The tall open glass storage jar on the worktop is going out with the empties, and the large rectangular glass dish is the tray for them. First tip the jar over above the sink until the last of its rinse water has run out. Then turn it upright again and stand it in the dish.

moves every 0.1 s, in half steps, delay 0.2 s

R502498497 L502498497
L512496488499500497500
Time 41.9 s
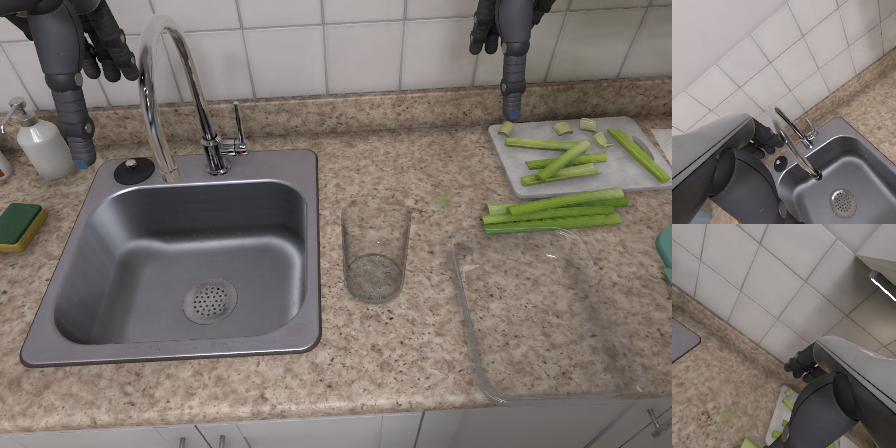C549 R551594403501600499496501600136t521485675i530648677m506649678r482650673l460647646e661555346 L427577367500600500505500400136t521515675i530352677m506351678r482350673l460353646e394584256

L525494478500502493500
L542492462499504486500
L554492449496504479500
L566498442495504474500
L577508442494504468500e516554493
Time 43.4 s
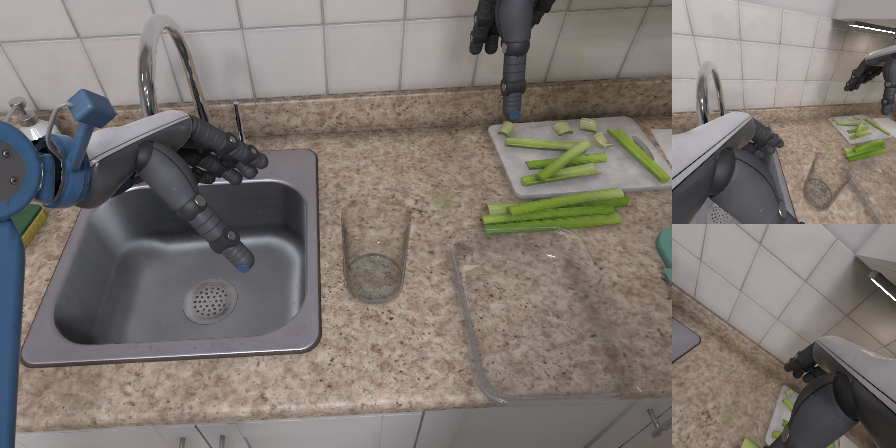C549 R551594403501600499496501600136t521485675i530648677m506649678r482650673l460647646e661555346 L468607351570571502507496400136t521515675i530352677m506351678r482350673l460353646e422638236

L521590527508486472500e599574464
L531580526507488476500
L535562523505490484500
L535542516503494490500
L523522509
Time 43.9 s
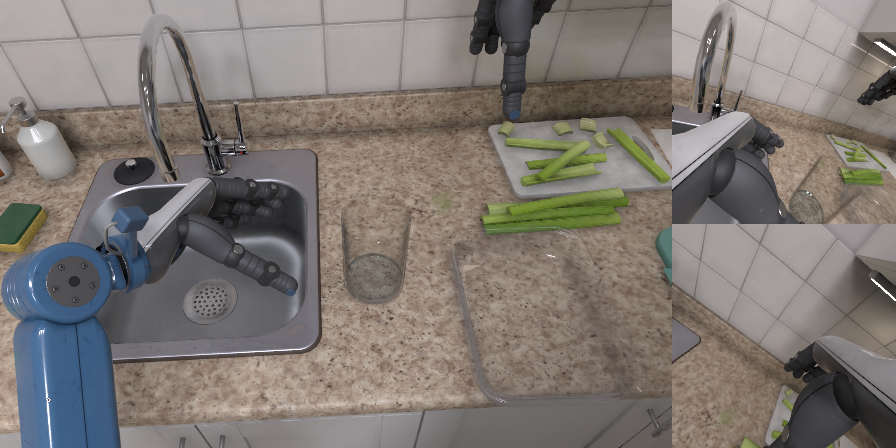C549 R551594403501600499496501600136t521485675i530648677m506649678r482650673l460647646e661555346 L475628359585551514517499401136t521515675i530352677m506351678r482350673l460353646e447656227

L512506503501498498500
hold
hold
hold
hold
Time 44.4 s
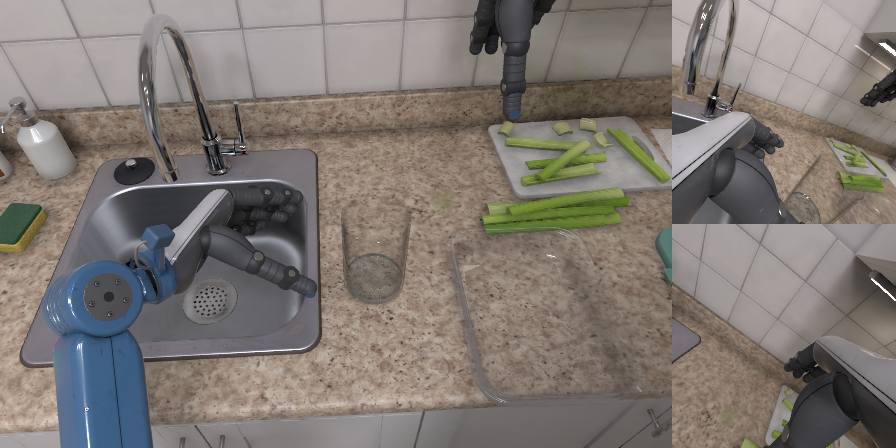C549 R551594403501600499496501600136t521485675i530648677m506649678r482650673l460647646e660555346 L478631360586549516519500402136t521515675i530351677m506351678r482350673l460353646e451658226

hold
L503496495
hold
L504496498
L503496499
hold
L504498498t500499500i500501500m500502500r500502500l500501501
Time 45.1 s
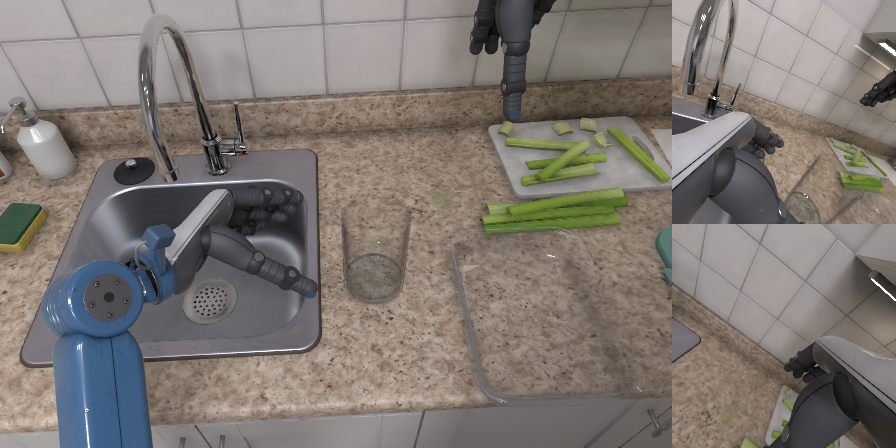C549 R551594403501600499496501600136t521485675i530648677m506649678r482650673l460647646e661555346 L478631360586549516519500402136t521515675i530351677m506351678r482350673l460353646e451658226

L515506502t500496501i500505501m500505500r500505500l500503502
L530518509501500498500t500496501i500505501m500505500r500505500
L546526516t500494501i500507501m500505500r500505500l500502501
L559528519501500498500t500493501i500506500m500505500r500505500l500503502
L568524515501500498500t500494500m500505500r500505500l500505502e545520515
L573518511501500498500t500496500i500504500m500505500r500505500l500504502
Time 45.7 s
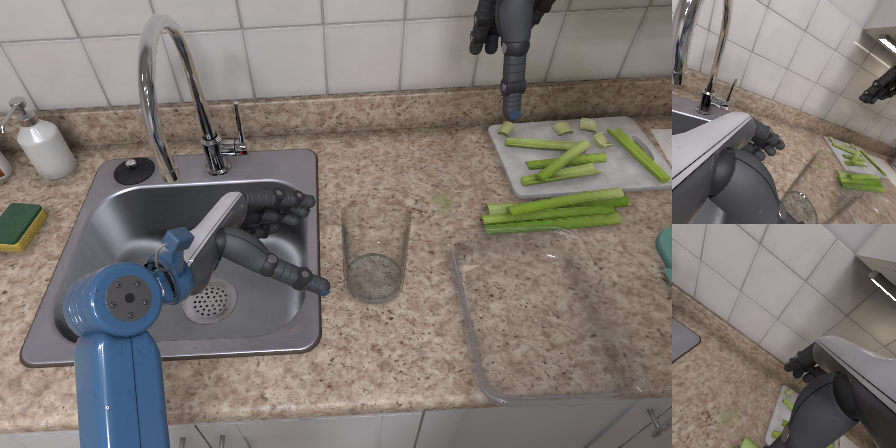C549 R551594403501600499496501600136t521485675i530648677m506649678r482650673l460647646e661555346 L487636363586548516518500402127t522508677i530361678m506358678r482358673l460358649e456661227

L575510508t500496500i500505500m500505500r500505500l501500500
L569504506500502500500t500495500i500505500m500505500r500505500l500499500
L556498504i500504500m500505500r500505500l500502501
L538496502502502501500t500496500i500504500m500505500r500505500l500504502
L522496499t500496500i500505500m500505500r500505500l500503501
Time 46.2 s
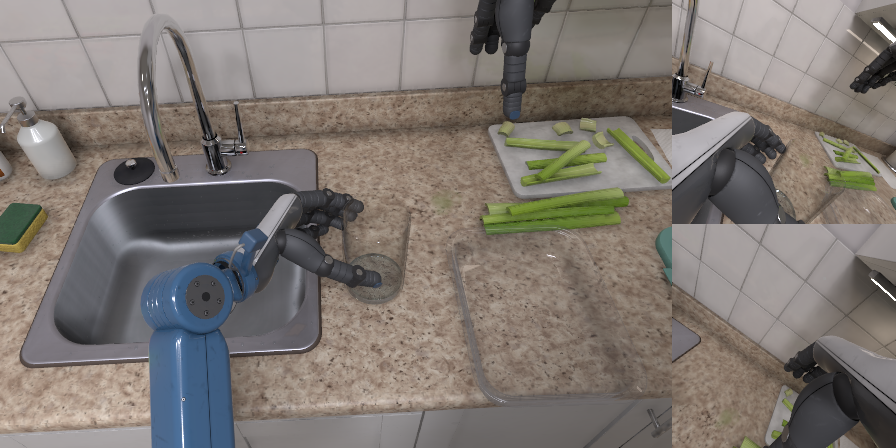C549 R551594403501600499496501600136t521485675i530648677m506649678r482650673l460647646e660555346 L503640366587547515517500401112t522501677i530368678m506365678r482365673l461361650e465665229

Lt499496500i500504500m500505500r500505500l500504502
Lt500496500i500504500m500505500r500505500l500505502
L501498498t500496500i500505500m500505500r500505500l500505502
Lt500496500m500505500r500505500l500503501
Lt500496500i500505500m500505500r500505500l500503501
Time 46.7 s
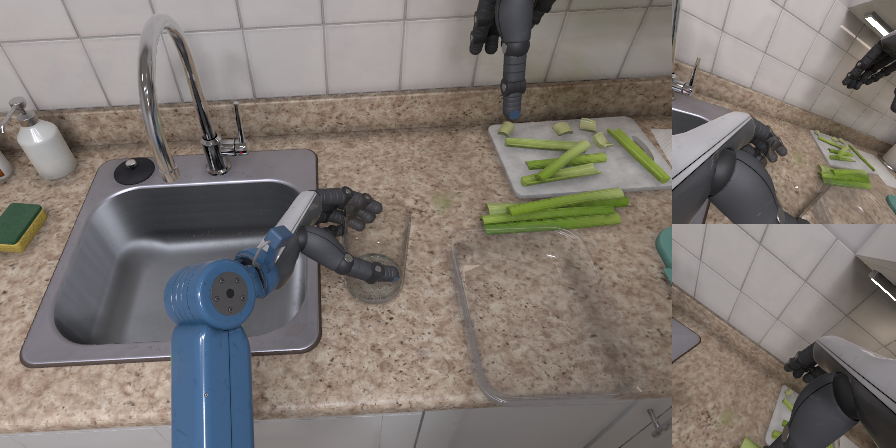C549 R551594403501600499496501600136t521485675i530648677m506649678r482650673l460647646e660555346 L507639366587547514516500401099t521495677i530374678m506373678r482373672l461369653e466665229

Lt500501500i500505500m499500500r500505500l500505501
Li500505500m500499500r500505500
Lt500494500i500502500m500502500l499503499
Lt500481500i500506500m500505500r500501500
Lt501471498i500511499m500508499r500502500
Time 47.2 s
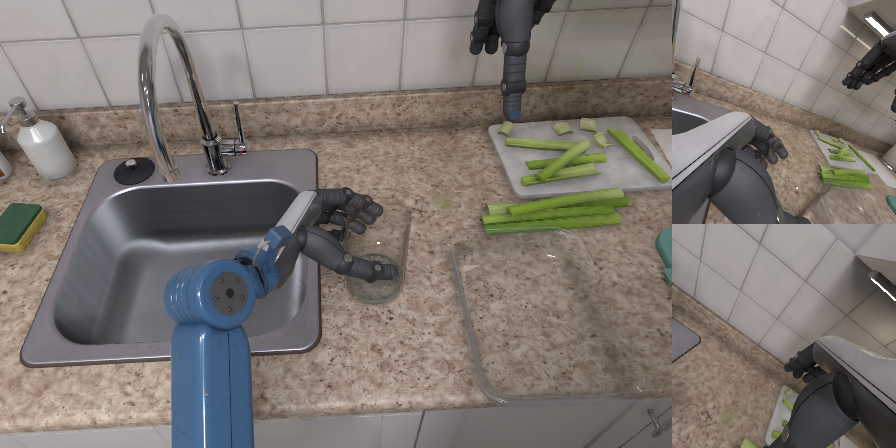C549 R551594403501600499496501600136t521485675i530648677m506649678r482650673l460647646e660555346 L507639367587547514516500401095t522494677i530380678m506376678r482380673l462381657e466665230

Lt501470498i500513499r500503500
Lt501470498i500515499m500510499l500501500
Li500516499l500502500
Lr500504500
hold
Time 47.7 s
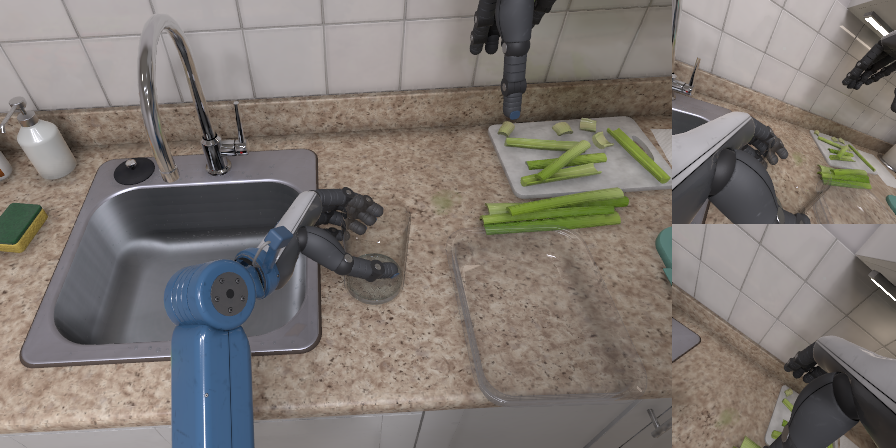C549 R551594403501600499496501600136t521485675i530648677m506649678r482650673l460647646e660555346 L507639367587547515516500401090t522490677i530380678m506377678r482379673l461380655e466665229

hold
L502480501499500502500
L498462503498500503500
L481444505493498500500e476488544
L461442499485496493500e469484544
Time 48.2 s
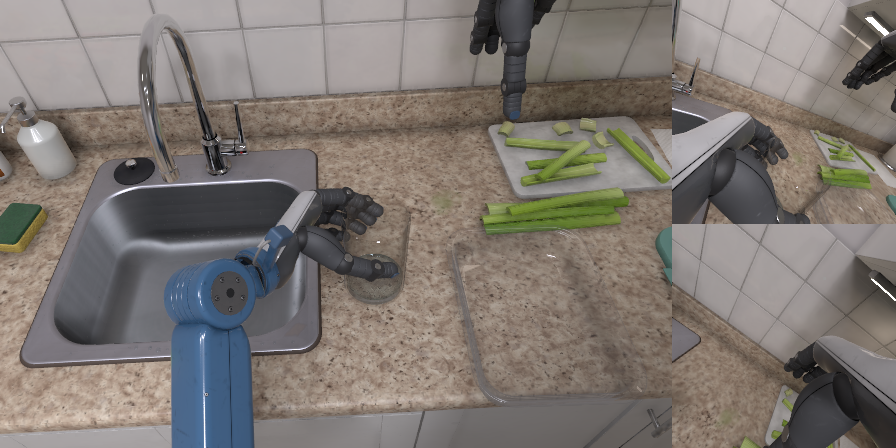C549 R551594403501600499496501600136t521485675i530648677m506649678r482650673l460647646e660555346 L507637367587548514516500401090t521490677i530380678m505377678r482379673l461381655e464664232

L444452496479492488500e465484535
L435472491475490483500
L435486491474490482500
L440494492473492479500
L448500494473492479500
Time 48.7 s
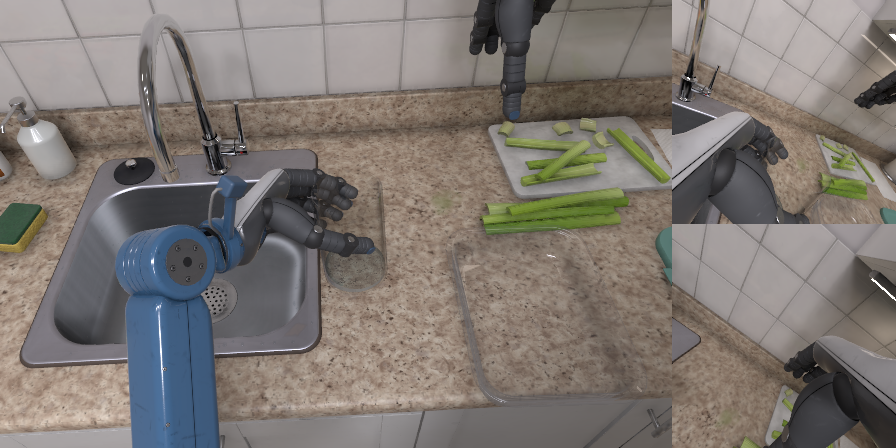C549 R551594403501600499496501600136t521485675i530648677m506649678r482650673l460647646e660555346 L494627367590541512522481404090t521490677i530380678m505377678r482379673l461381655e456661237

L455502494472492481500
L462502493474492482500
L469504493477492484500
L477502495482494487500
L483500497486496492500
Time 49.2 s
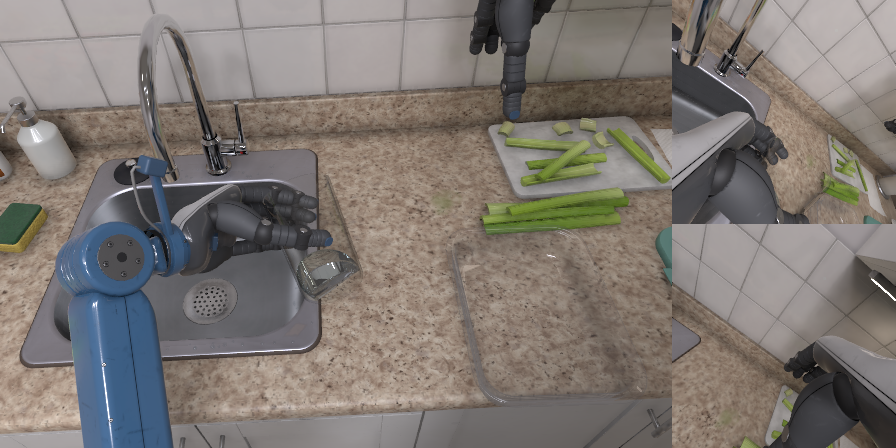C549 R551594404501600499496501600136t521485675i530648677m506649678r482650673l460647646e661555346 L481627365596526512523454414090t520490677i530380678m505377678r482379673l461381655e452658238

L492498498
Lt504471498
hold
hold
L498500496493498496500e505500510
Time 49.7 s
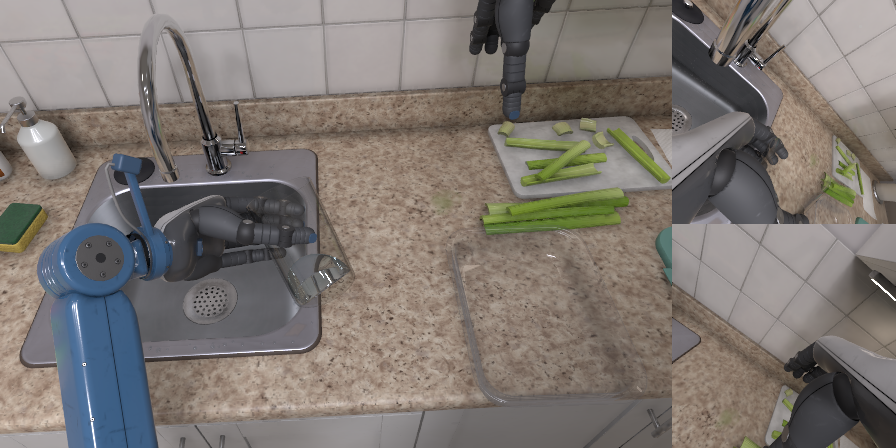C549 R551594403501600499496501600136t521485675i530648677m506649678r482650673l460647646e661555346 L478628365597522512522446419090t521490677i530380678m505377678r482379673l461381655e450658238

L489504495486496489500e503500511
L483508497482496484500
L480510495476496481500
L480508495473494479500
L480506495471494478500
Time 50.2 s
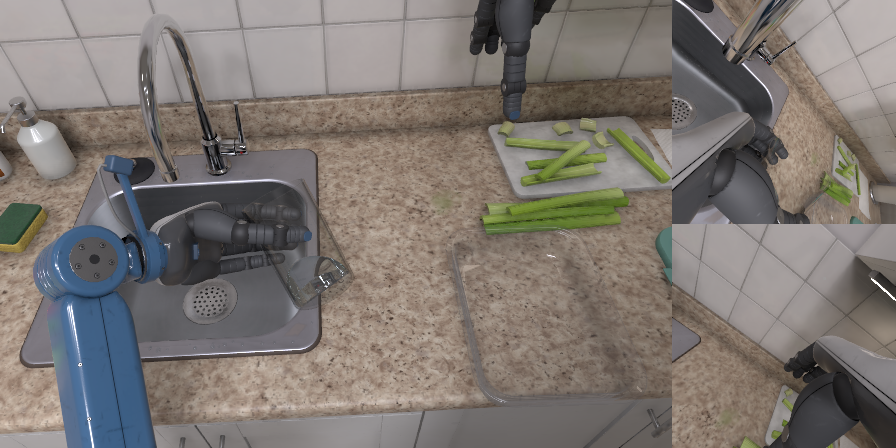C549 R551594403501600499496501600136t521485675i530648677m506649678r482650673l460647646e661555346 L475630365598514513519436425090t521490677i530380678m505377678r482379673l461381655e451658239

L483500494471494478500
L484498495471494478500
L487498494472494476500
L487498494472494476500
L488498493471496475500
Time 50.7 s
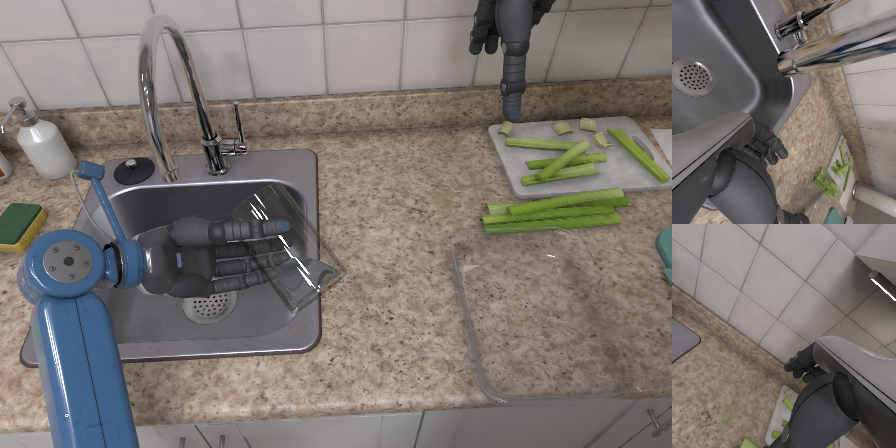C549 R551594403501600499496501600136t521485675i530648677m506649678r482650673l460647646e661555346 L470630364598497518507416446090t521490677i530380678m505377678r482379673l461381655e449657240

L490496494472496476500
L491498495473496474500
L494500494473496474500e476488493
L494502494473496474500e472486488
L492502493473496474500
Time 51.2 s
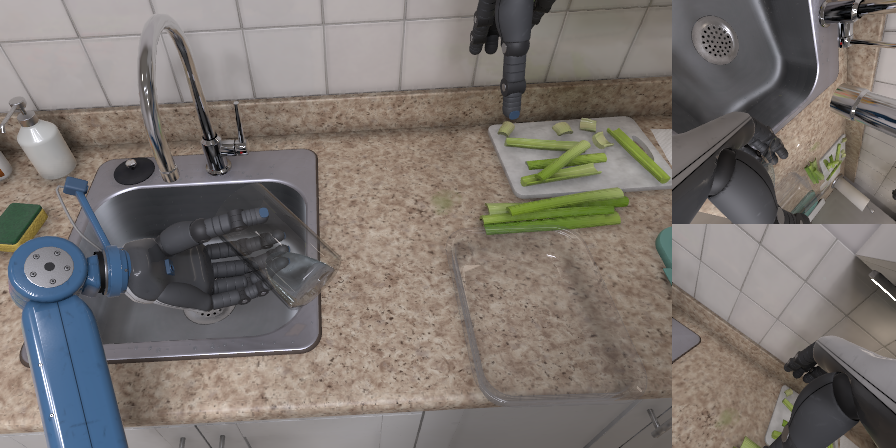C549 R551594403501600499496501600136t521485675i530648677m506649678r482650673l460647646e661555346 L466630363594479526488406468090t522489677i530380678m505377678r482379673l461381655e447656240

L492502493472496473500
L496500495472496473500
L495500497473496474500
L496500495473496474500
L496500495473496474500
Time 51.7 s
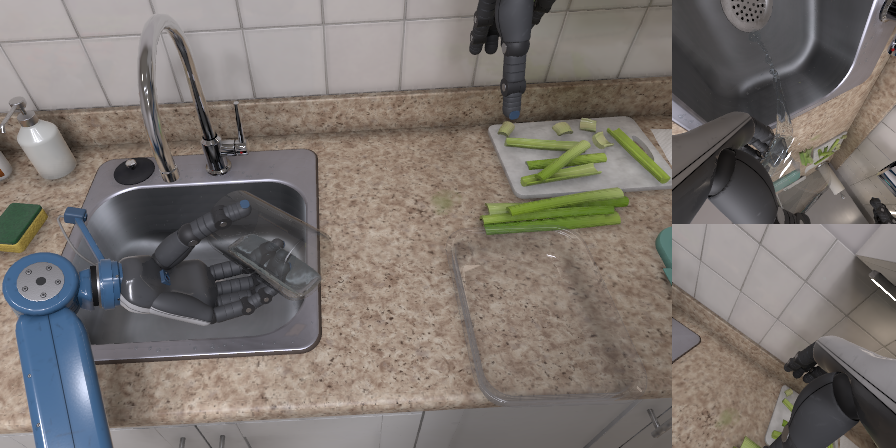C549 R551594403501600499496501600136t521485675i530648677m506649678r482650673l460647646e661555346 L463631363586465537466406492090t522489677i530380678m506377678r482379673l461381655e446655238

L498498496476496474500
L498498496477496477500t500472498i499516500
L499498495477498479500
L500498496484498483500
L502498497488500488500
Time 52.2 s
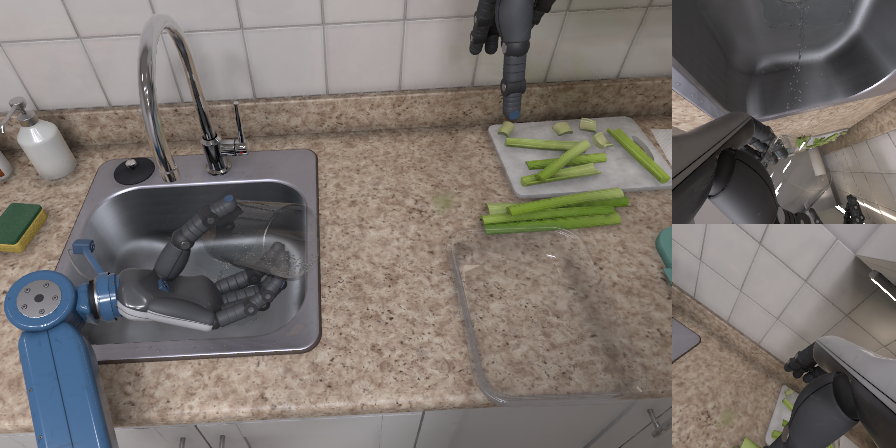C549 R551594403501600499496501600136t521485675i530648677m506649678r482650673l460647646e661555346 L461631363574456551443418512090t523489677i529379678m505377678r482379673l461381655e448657236

L501496498494500494500
L501494498
hold
hold
hold
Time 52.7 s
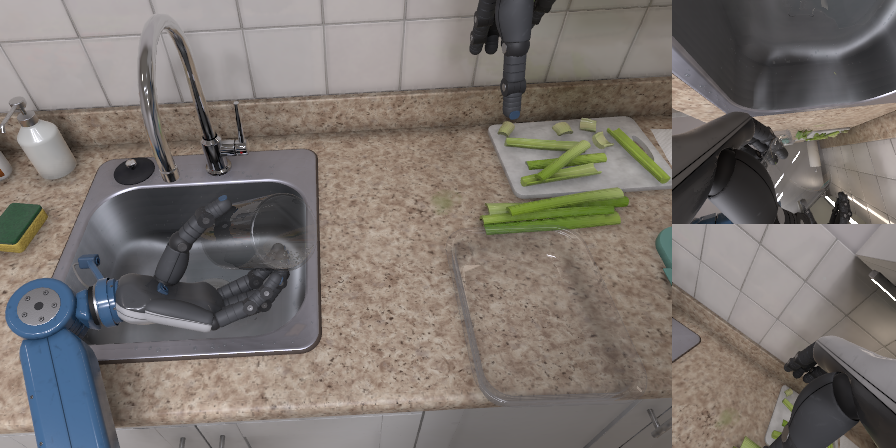C549 R551594403501600499496501600136t521485675i530648677m506649678r482650673l460647646e661555346 L461631363572455553439422516090t523489677i529379678m505377678r482379673l461381655e449657236

L508496498505500503500
L513496498513502510500
L517496499518502516500t499472498i499517499m501511499r501505500e506502513
L520494498521502520500
L524494498524504522500
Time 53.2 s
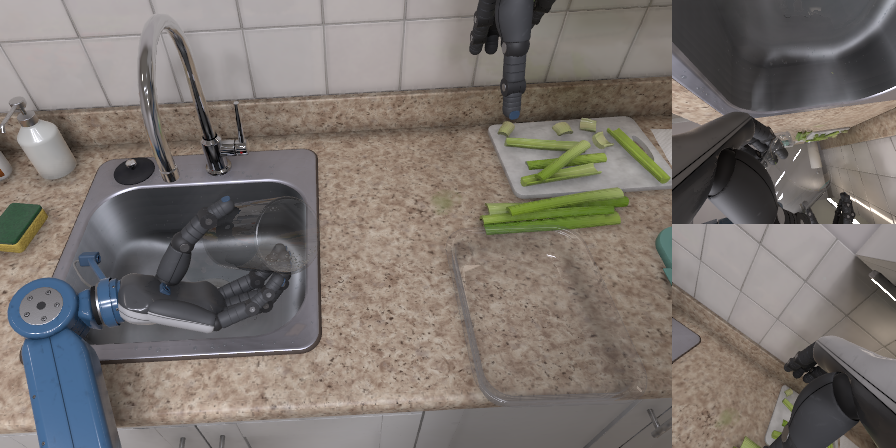C549 R551594403501600499496501600136t521485675i530648677m506649678r482650673l460647646e661555346 L462631363574455550443418511090t523489677i529379678m505377678r482379673l461381655e450657237

L527494498526504523500
L527492498526504523500
L527492498526504523500
L527490498528504524500
L528490496528504524500
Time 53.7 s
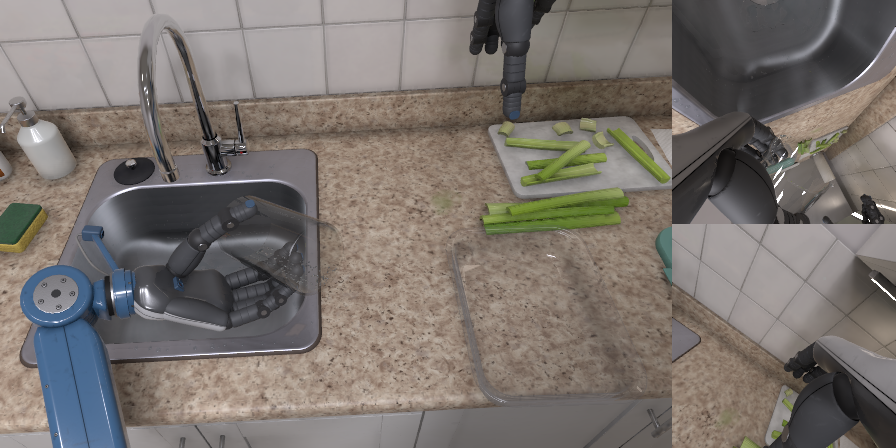C549 R551594403501600499496501600136t521485675i530648677m506649678r482650673l460647646e661555346 L469631362585462537462408492090t521489677i529379678m506377678r483378673l461381655e450658237

L530488497526504523500
L532488498526504523500
L533488496526506523500e509504508
L533488496527506521500
L534486497529506522500
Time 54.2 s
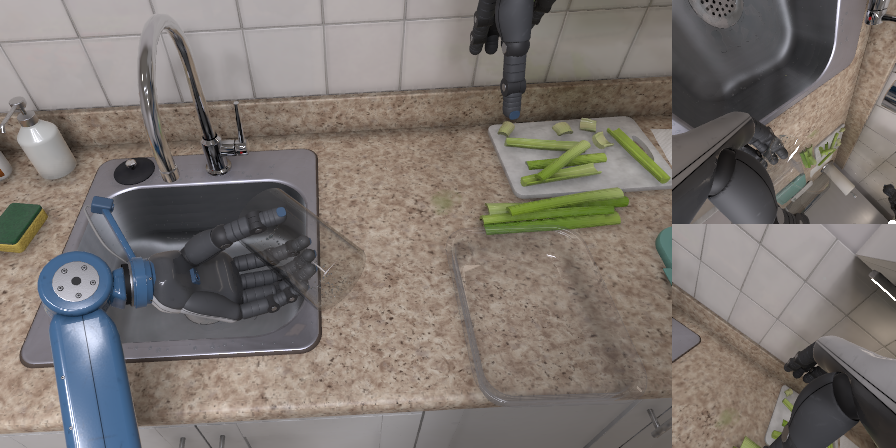C549 R551594403501600499496501600136t521485675i530648677m506649678r482650673l460647646e661555346 L477630361594476523484407466090t521489677i529379678m506377678r483378673l461381655e451658237

L537486497529506522500
L544484494528506519500
L548480494528506519500
L557476495529508518500
L564472494530510516500t502471498i500516499m500510499r500504500
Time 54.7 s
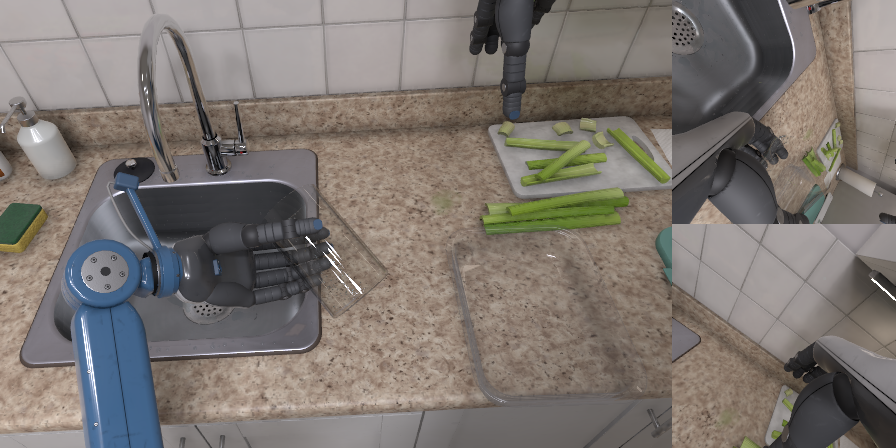C549 R551594403501600499496501600136t521485675i530648677m506649678r482650673l460647646e661555346 L486628361599489513498417445090t520489677i529379678m506377678r483378673l461381655e454659236

L572468492530510516500
L578464491530512516500e526510518
L583464490529512513500
L589462488530512511500
L593462486530514511500
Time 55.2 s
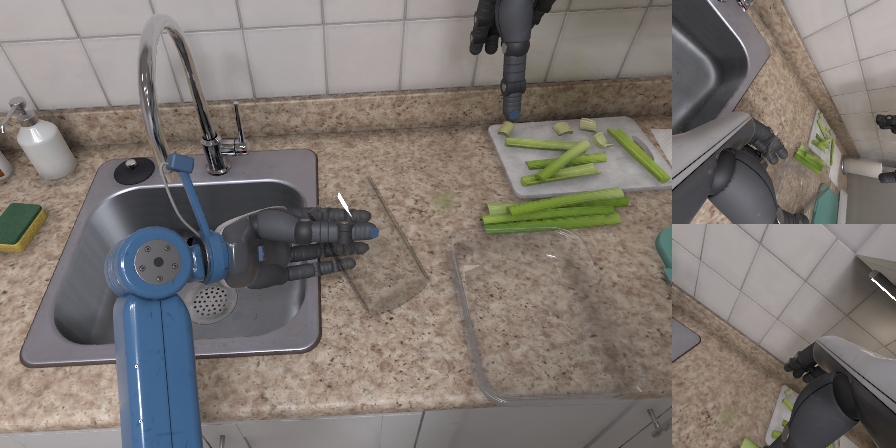C549 R551594403501600499496501600136t521485675i530648677m506649678r482650673l460647646e660555346 L505622359600504501503436423090t520489677i530379678m506376678r482378673l461381655e460662239

L595462485530514511500
L598464485530514511500e535510528
L600470481530516511500e539510528
L604480479530516511500e539510524
L605490477530516511500e536508517
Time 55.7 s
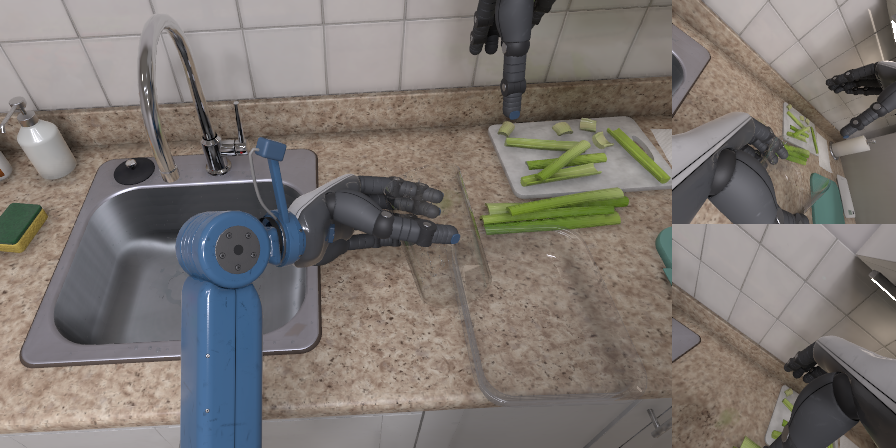C549 R551594403501600499496501600136t521485675i530648677m506649678r482650673l460647646e660555346 L530614355598517491498462408090t520489677i530379678m506376678r482378673l461381655e467664244

L602504475529518510500e536508510
L595518474528518512500e533508504
L582538473526516516500e523508493
L568552473525512517500e515508483
L547560477520510517500e505506477
